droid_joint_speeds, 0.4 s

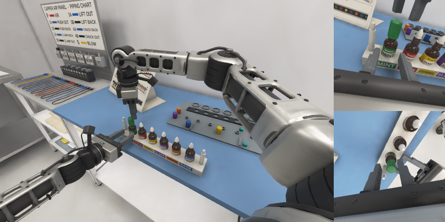R joints 99 31 -95 71 -83 92 154, 546 -190 126, 0 -1 -100, -91 41 -1, 34. L joints 62 16 -87 78 -9 1 -107, 536 -142 46, 42 -89 -18, -90 -43 0, 41. Torso joints 389. Base. Camera 114 -50 422, 69 -47 -55, -57 -82 0

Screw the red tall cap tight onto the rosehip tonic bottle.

[0.05, 0.78, 0.00, 0.63, -0.10, 0.05, -0.47, 0.69, -0.14, 0.15, 0.00, 0.51, -0.09, -0.36, -0.03, 0.63, 0.000, 0.000, 0.000, 0.000]
